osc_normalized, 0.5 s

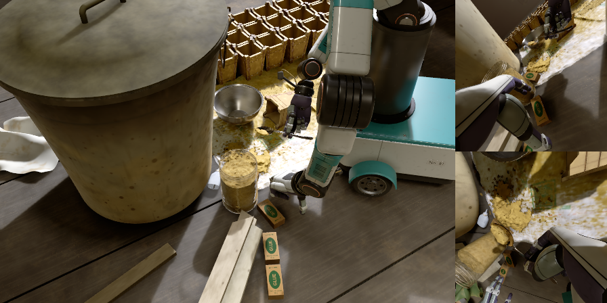R 275 101 137, 9 99 -12, 8 -12 -99, 0, tips 16 41 121, 24 54 121, 6 55 122, -8 29 64, -17 31 56. L 241 346 118, 0 0 -100, -76 65 0, 93, tips 15 10 122, 24 -103 119, 7 -105 122, -9 -31 78, -18 -32 70. Camera 181 1194 1204, 18 -66 -72, -98 -22 -4

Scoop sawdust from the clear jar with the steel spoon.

[0.004, 0.006, 0.000, 0.000, 0.000, 0.004, 1.00, 0.000, 0.000, 0.000, 0.000, 0.000, 0.000, 0.000, 0.000, 0.000, 0.000, 0.000, 0.000, 0.000, 0.000, 0.000, -0.002, 0.004, 0.000, 0.000, 0.000, 0.004, -1.00, 0.000, 0.000, 0.000, 0.000, 0.000, 0.000, 0.000, 0.000, 0.000, 0.000, 0.000, 0.000, 0.000, 0.000, 0.000]
